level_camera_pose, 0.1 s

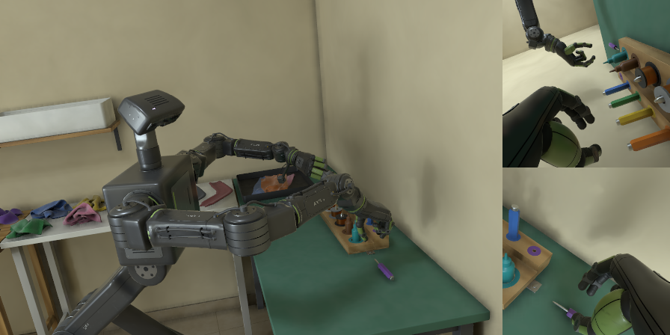R 273 555 1070, 2 98 19, 97 -6 24, 32, tips 14 24 124, 24 70 125, 6 70 125, -10 40 66, -22 39 60. L 227 488 1421, 93 34 -15, 13 9 99, 29, tips 15 -25 125, 24 -69 126, 7 -69 125, -10 -40 66, -21 -39 60. Base. Camera 663, -4 29 96, 99 12 0
R568639517502598519597494524032t500500500i500500500m500500500r500500500l500500500 L557622605593534485513509599029t500500500i500500500m500500500r500500500l500500500 B500500500

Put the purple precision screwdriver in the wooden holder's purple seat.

R572645511501598522598495517032i499500500
